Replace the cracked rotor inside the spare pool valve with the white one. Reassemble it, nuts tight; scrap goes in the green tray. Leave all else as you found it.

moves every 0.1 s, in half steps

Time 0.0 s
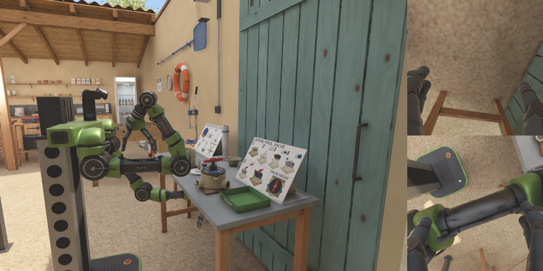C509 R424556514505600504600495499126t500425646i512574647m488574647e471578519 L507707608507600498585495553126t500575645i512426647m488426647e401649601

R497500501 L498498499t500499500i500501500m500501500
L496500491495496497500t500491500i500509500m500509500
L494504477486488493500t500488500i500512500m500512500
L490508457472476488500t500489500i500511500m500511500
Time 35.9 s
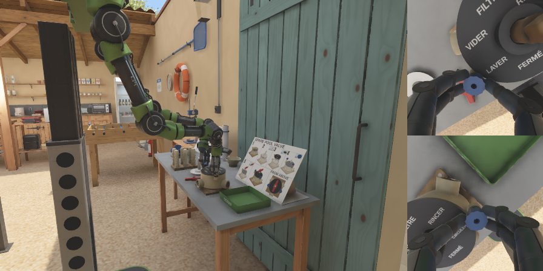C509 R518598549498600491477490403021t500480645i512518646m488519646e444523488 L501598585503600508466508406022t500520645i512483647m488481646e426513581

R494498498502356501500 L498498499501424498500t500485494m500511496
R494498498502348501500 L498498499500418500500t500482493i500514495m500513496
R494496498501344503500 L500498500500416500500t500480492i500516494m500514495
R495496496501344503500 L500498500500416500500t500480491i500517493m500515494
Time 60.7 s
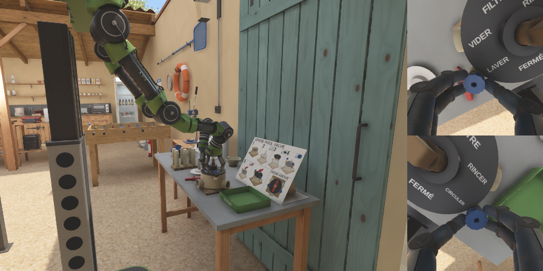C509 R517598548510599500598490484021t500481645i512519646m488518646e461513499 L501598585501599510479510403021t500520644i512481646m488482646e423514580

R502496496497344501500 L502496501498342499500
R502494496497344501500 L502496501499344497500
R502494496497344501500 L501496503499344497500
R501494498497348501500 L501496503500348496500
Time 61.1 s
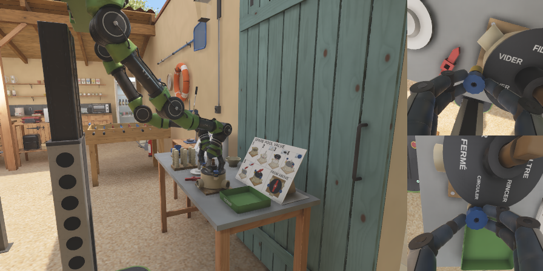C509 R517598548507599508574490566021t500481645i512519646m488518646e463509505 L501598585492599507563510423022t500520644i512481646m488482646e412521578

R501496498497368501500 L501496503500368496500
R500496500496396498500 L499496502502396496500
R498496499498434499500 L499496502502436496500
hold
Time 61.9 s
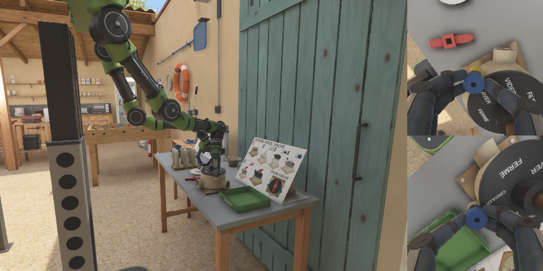C509 R517598548500600509514491599021t500481645i512520646m488519646e458511506 L502597586491600501598509481022t500520645i512481646m488481647e405524575

Lt500480492i500516494m500518493
hold
Rt500511496i500492497m500492497 Lt500490496i500508497m500509497
Rt500499500i500499500m500499500 Lt500501500i500500501m500500501
R497496501501514498500t500498500i500501500m500501500 L497496501500514500500t500502500i500498500m500498500
R496496500501536498500t500498500i500503500m500502500 L498498499500538500500t500502500i500497500m500497500
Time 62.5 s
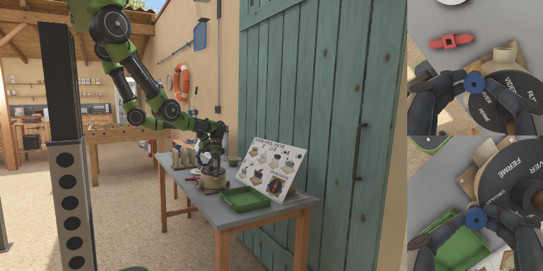C509 R517597548501600509518491598026t500478645i512521647m488520646e458511506 L502597586491600501597509477026t500522645i512479647m488480647e405524575

R496498500500572500500t500498500i500504500m500504500 L496498498502572501500t500503499i500496499m500496499
R496498500500608500500t500496500i500505500m500506500 L497500497500608500500t500505500i500495500m500493499
R497496501500634500500t500495500 L497498497500634500500t500505500m500495499
R496498498499648502500 L499498497498648499500t500503501m500497500
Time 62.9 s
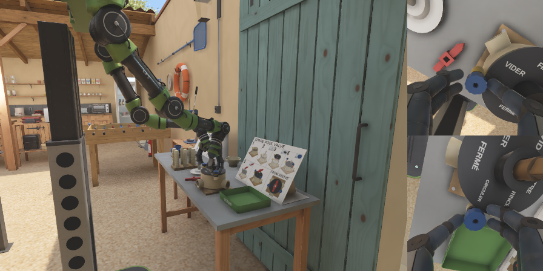C509 R517598549507599507571490570035t500473645i512526647m488526647e462509506 L501597586493599507566510426036t500527645i512475646m488474646e409522577

R496498498499652502500 L498498495498654499500
R496496498499654502500 L497496497497656501500
R496496498500654500500 L495496496497656501500
R496498498502656501500 L494496498497654501500
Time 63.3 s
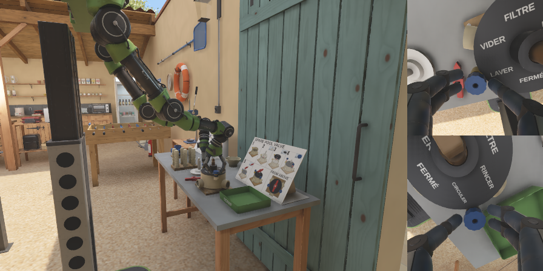C509 R517597549510599498599490489037t500472645i512526647m488526647e462511502 L501597586502599510484510402037t500528646i512474646m488473647e420516580

R496498500502656501500 L494496498499654502500
R497498501502656501500 L494496499499654502500
R497498501503654499500 L494496499500656504500
R499498502503654499500 L493496501500656504500
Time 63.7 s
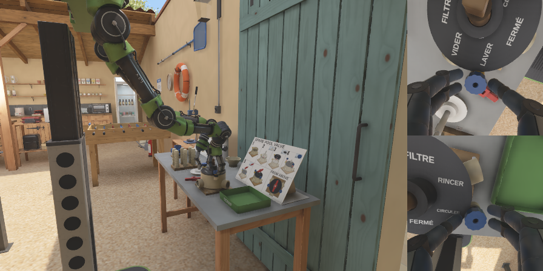C509 R517597549505599491553490416037t500472645i512526647m488526647e455518494 L501597586509600505413510451037t500528646i512474646m488473647e430509580

R500498500503654499500 L496496500501656503500
R500498500501656498500 L495496502501654503500
R500498500502642496500 L495498502502642501500
R499498502502618496500 L495498502504618502500
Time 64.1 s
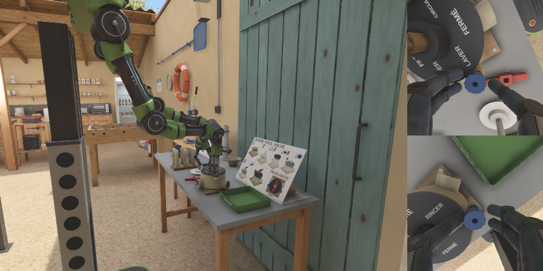C509 R517597549496599490471490405037t500472645i512526647m488526647e445523489 L501597586509600497406510533037t500528646i512474646m488473647e432508575

R501496503502582494500 L497498503502584501500
R501496503502546496500 L497498501502546501500
L497498501502520501500
L498498499
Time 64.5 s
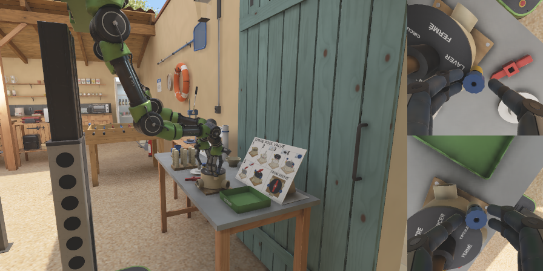C509 R518597549495600493446491416037t500472645i512526647m488526647e442524488 L501597586507600495419509558037t500528646i512474646m488473647e430511574

hold
hold
hold
hold
Rt500504500i500495500m500495500 Lt500495500i500505500m500505500
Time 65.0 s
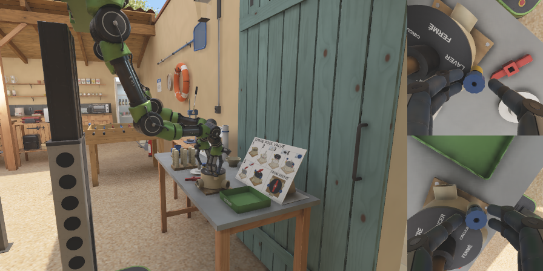C509 R518597549495600493446491416037t500472645i512526647m488526647e442524488 L501597586507600495419508559037t500528646i512474646m488473647e429511573

hold
R498500499t500504500i500495500m500495500 Lt500495500m500505500
Rt500504500i500495500m500495500 Lt500495500i500505500m500505500
Rt500504500i500495500m500495500 Lt500495500i500505500m500505500
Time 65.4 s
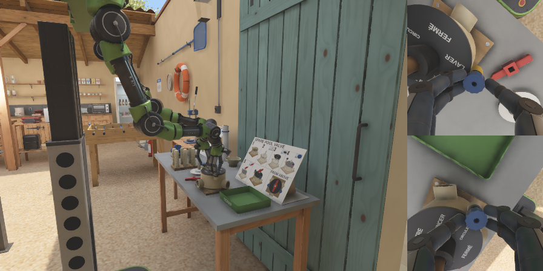C509 R518597549495600492446491416027t500477645i512521647m488521647e442524488 L501597586507600495419508558026t500522646i512479647m488479647e429511573

Rt500504500i500495500m500495500 Lt500499500i500500501m500505500
Rt500501500i500499500m500499500 Lt500498500i500501500m500501500
R498498499500498500500t500508497i500493497m500494497 L498500499500496500500t500490497i500507498m500506498
R497498501500486500500t500516493i500488495m500488495 L498500499498474499500t500484494i500512496m500511496
R496498500500472500500t500521491i500483494m500484494 L498500499498446499500t500484493i500513495m500512495
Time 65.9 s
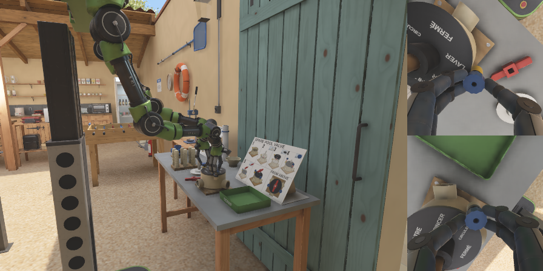C509 R517597549495600492449491414022t500480645i512518646m488519646e442524488 L501597586507600496415509552022t500520645i512481647m488481647e430510574

R496498500500450500500i500484494 L499498497499408497500t500484494m500512496
R496498500500434500500 L497498497501378498500t500482493i500514495m500514495
R496498500500422500500 L497498497500356500500t500480492i500515495m500514495
R496498500502418501500 L499498497500348500500t500478491i500516494m500516494
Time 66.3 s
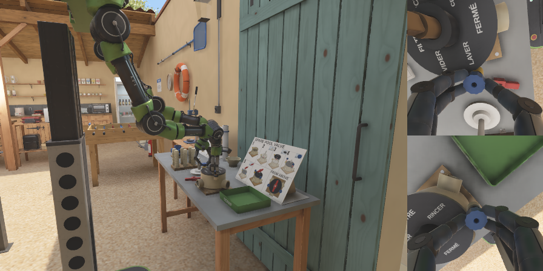C509 R517597549499600491484491402021t500480644i512518646m488518646e444523488 L501597586510600502401510487021t500520645i512482646m488482646e433508577

R494498499502418501500 L501496498497344501500
R494498499502418501500 L501496498498344499500
R494498499500418500500 L501496498498344499500
R494498499499416502500 L503498499498344499500
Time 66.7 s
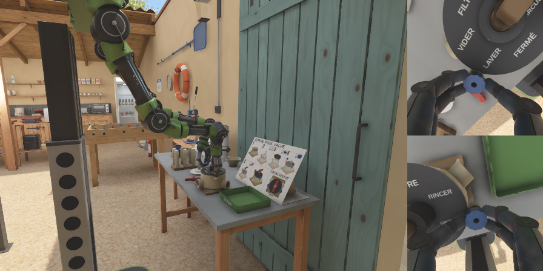C509 R517598549504600491531491405021t500480644i512518646m488518646e449521490 L501597585504599509448510415021t500520645i512482646m488482646e428511580

R494498498499416502500 L503498499498344499500
R494498498499418502500 L502498501499342497500
R494498498499418502500 L502496501499342497500
R496498498500418500500 L501496503499342497500
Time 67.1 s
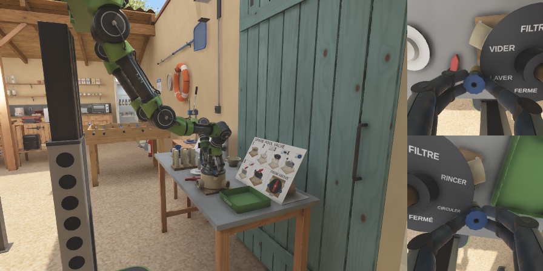C509 R517598549507600494571491431021t500480644i512518646m488518646e455518494 L501597585495599509534510407021t500520645i512482646m488482646e417518579

R496498498499418502500 L501498503499344497500
R496498498499420502500 L501498503502348496500
R496498498499430502500 L499498502502368496500
R496496498500446500500 L499496502502396496500
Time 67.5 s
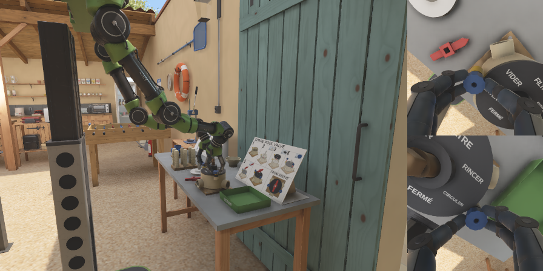C509 R517598549509600497594491468021t500480644i512518646m488518646e460514498 L501597586490599503592510462021t500520645i512482646m488482646e407523576

R496492498500466500500 L499494502500436496500
R496490498 L500490500
L498492499501488498500
hold
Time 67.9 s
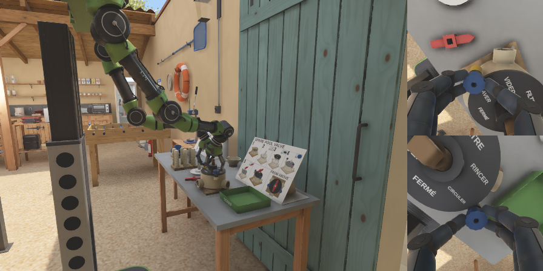C509 R517597549509600498597491478021t500480644i512518646m488518646e460513499 L502596586491600501598509481021t500520645i512482646m488482646e405524575

hold
L498498499
hold
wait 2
R498480499 L497480501
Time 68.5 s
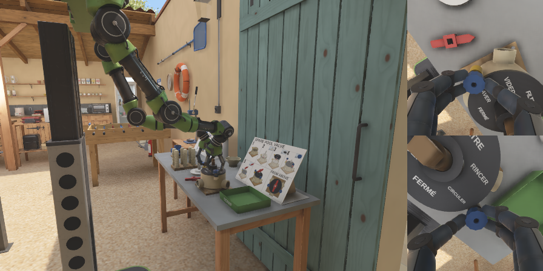C509 R517597549509600498597491478021t500480644i512518646m488518646e460513499 L502596586491600501598509482021t500520645i512482646m488482646e405524575

R498464495500504500500 L494464504
R494462480500516500500 L481462518
R490476458500530500500 L463474534
R485494430500552500500 L440492559
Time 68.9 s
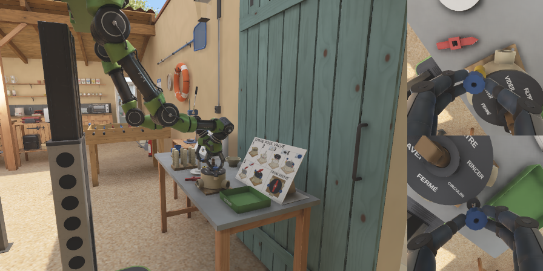C509 R516592546509600497595491471021t500480644i512518646m488518646e457516495 L499591588491600501598509482021t500520645i512482646m488482646e402525575

R483508410500568500500 L420504579
R478520399500578500500 L408510591
R480530402500578500500 L405512594
R483554423500572500500 L407518593
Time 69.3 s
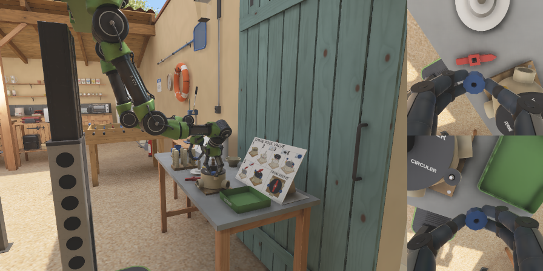C509 R513594530507600494576491435021t500480644i512518646m488518646e446524484 L486592602491600501598509482021t500520645i512482646m488482646e392528577

R488580447500562500500 L414528587
R493606471500552500500 L434554567
R497618488501544498500 L456580546
R500610496499536497500 L474606524
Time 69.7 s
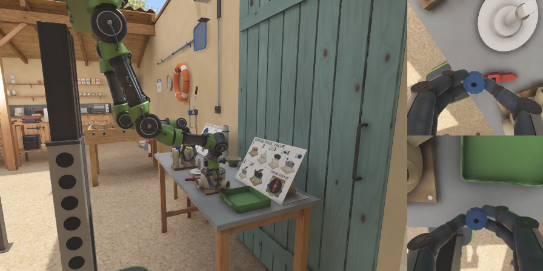C509 R512610524504600493550492414021t500480644i512518646m488518646e444525480 L474600615491600501598509481021t500520645i512482646m488482646e386528577

R498592499499526497500 L489616510
R498568499501516498500 L493608501
R496548498 L496590498
R496528498 L496566498
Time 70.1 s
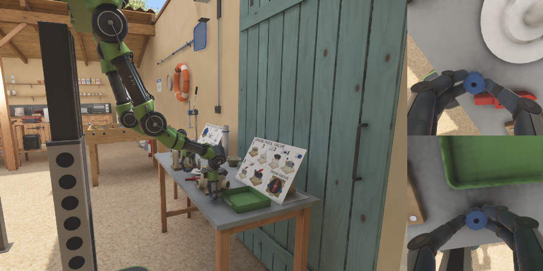C509 R512624524503600492540491409021t500480644i512518646m488518646e448523482 L473619616490600501598510482021t500520645i512482646m488482646e391527580

L498546499
L498528499
hold
hold
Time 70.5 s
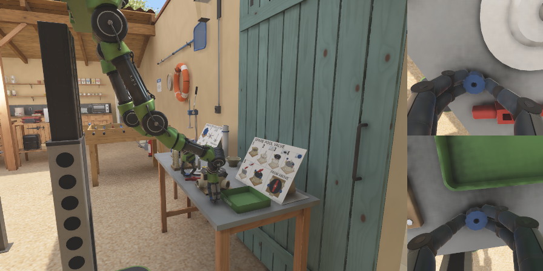C509 R512625524504600492539491408021t500480644i512518646m488518646e449523483 L473625616491600501598509482021t500520645i512482646m488482646e394527582

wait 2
Rt500518493i500483493m500484494
hold
L499500497
hold
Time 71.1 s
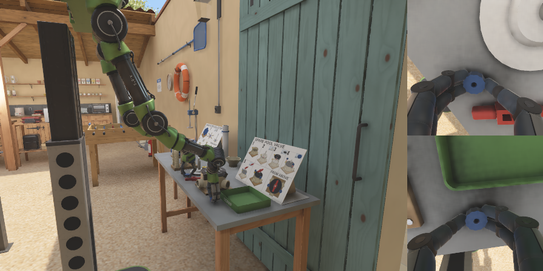C509 R512625524504600492539491409021t500480644i512518646m488518646e449523483 L473625616491600501598509482021t500520645i512482646m488482646e394527582

hold
hold
Rt500514495i500488496m500488496 Lt500484494i500513496m500512496
Rt500505499i500496499m500496499 Lt500494498i500504499m500504499
Rt500499500i500501500m500501500 Lt500501500i500499500m500499500
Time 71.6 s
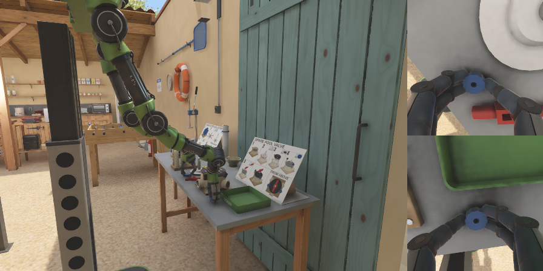C509 R512625524504600492539491409023t500479645i512519646m488519646e449523483 L473625616491600501598509482023t500521645i512480647m488481647e394527582

Rt500498500i500502500m500502500 Lt500502500i500498500m500498500
Rt500497500i500503500m500503500 Lt500503500i500497500m500497500
R498496499t500496500i500504500m500504500 L498496499t500504500i500496500m500496500
R498478499t500487500i500514500m500513500 L498478499t500512500i500489500m500488500
R498452499501500498500t500480500i500521500m500520500 L498452499501502498500t500510500m500490500
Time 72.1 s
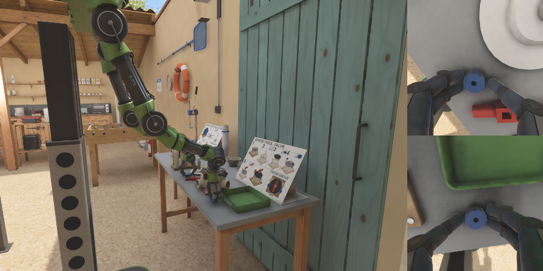C509 R512624524503600492539491409041t500470645i512528647m488528647e448523482 L473624616491600501598509481039t500529645i512473647m488473647e393527581

R496420505503498493500t500482500i500519500m500519500 L497420497506512492500i500493500
R493394512509496484500 L493394495513524486500t500502500m500497500
R490378518514494478500 L491378492518536479500
R488372523518494473500 L489370491521546476500
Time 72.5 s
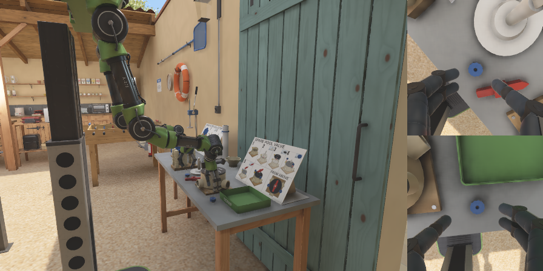C509 R511607526513599498541493409070t500455645i512543647m488543646e437527478 L472607615500600509595503468048t500533645i512468647m488469647e384529576

R487378529519492471500 L489372491523550473500
R487390540520492469500i500501500 L491376490524552471500
R485408555522490468500t500500501 L490388489524554471500
R481428568523490467500 L488400488524556469500
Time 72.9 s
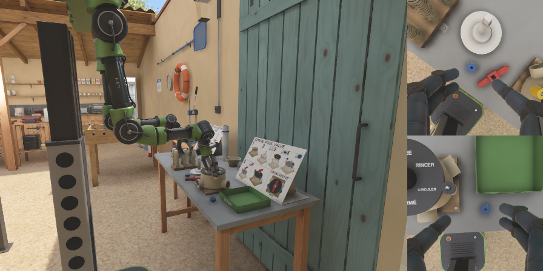C509 R510589534529595510544496410071t500455645i512544647m488543646e425529473 L471587614520596519581495441048t500533645i512468647m488469647e372530570

R476452585524490465500 L487416485525556467500
R473472597525490463500 L484430482527558468500
R471490607528490462500 L482446481528560466500
R472502610527490464500 L482460481528560466500
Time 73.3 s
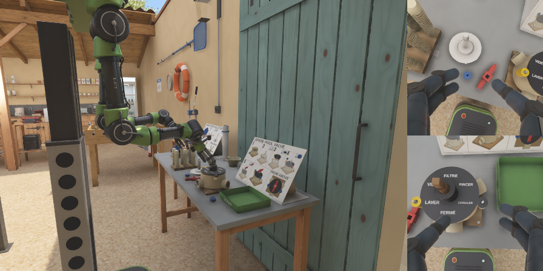C509 R506584550547584525549498413071t500455646i512544647m488543646e419530470 L469575611545587522555493417048t500533645i512468647m488468647e364529564

R475508594522492468500 L483468479526560465500
R481508573517494475500 L485474480525556467500
R488504543511496485500 L486478483521548472500
R493502521 L489484486518536479500
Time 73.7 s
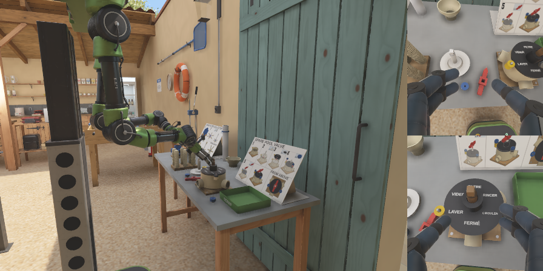C509 R503585562557575533551499414071t500455646i512544647m488543646e418530470 L467571608565574516526498404048t500533645i512468647m488468647e361528560

R497500507503498497500 L492490492510522487500
hold
hold
hold
hold
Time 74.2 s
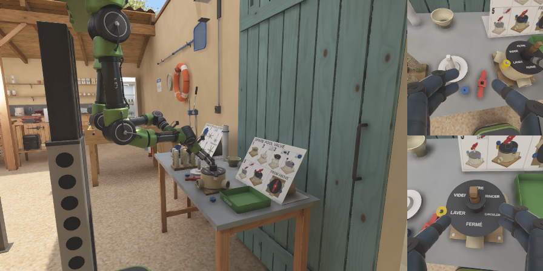C509 R503585563557574535552500414071t500455646i512544647m488543646e418530470 L467570608569571514520500402048t500533645i512468647m488468647e361528559

R506506502t500504500i500496500m500496500
R514514508i500495500m500495500
R526526516t500505500i500495500m500495500
R533534519t500505500i500495500m500495500
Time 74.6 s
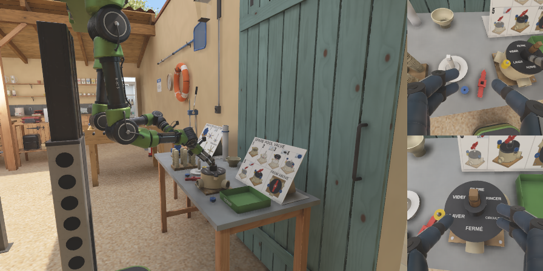C509 R506588564557574535552500414062t500460646i512539647m488539646e420530472 L467570608569571514520500402048t500533645i512468647m488468647e361528559

R536538522t500505500i500495500m500495500
R535538520t500505500i500495500m500495500
R528532516t500505500i500495500m500495500
R521524511t500505500i500495500m500495500
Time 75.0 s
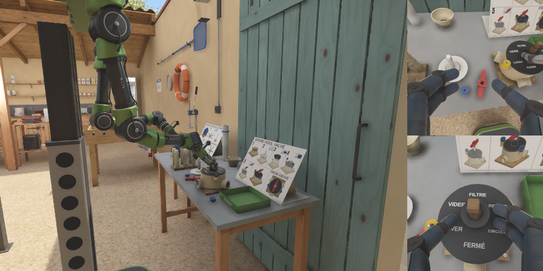C509 R512595568557574535552500414051t500466646i512534647m488533647e427529478 L467570608569571514520500402048t500533645i512468647m488468647e361528559

R512514507t500506500i500495500m500495500
Rt500506500i500495500m500495500
Rt500506500i500495500m500495500
Rt500506500i500495500m500495500
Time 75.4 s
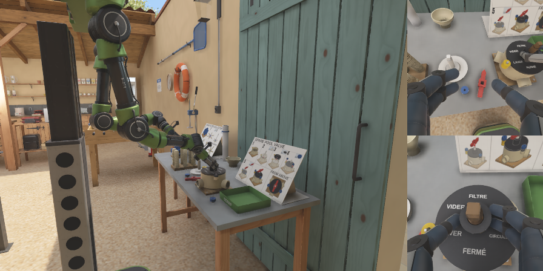C509 R513596569557574535552500414039t500472646i512528647m488528647e429528480 L467570608569571514520500402048t500533645i512468647m488468647e361528559

Rt500501500i500495500m500495500
Rt500505498i500497499m500497499
Rt500511496i500492498m500493498
Rt500518494i500488497m500489497
Ri500487496m500488496
Rt500517495m500487497
Rt500516495
hold
R499488497
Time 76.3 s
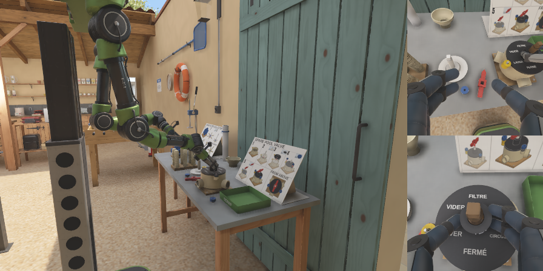C509 R513596569557574534552500414036t500474645i512527647m488527646e429528480 L467570608569571514520500402048t500533645i512468647m488468647e361528559

R499472497
R499450497
R498430499
R499414497
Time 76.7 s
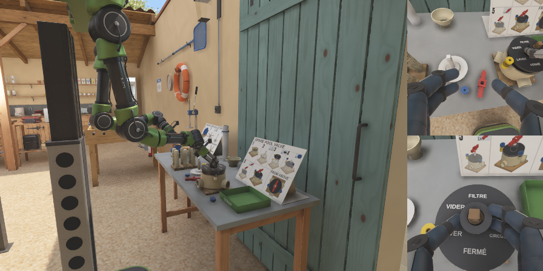C509 R513590569557574535552500414036t500474645i512527646m488527647e427529478 L467570608569571514520500402048t500533645i512468647m488468647e361528559

R499404497
R501406494
R503414484500502500500
R505434459500506500500
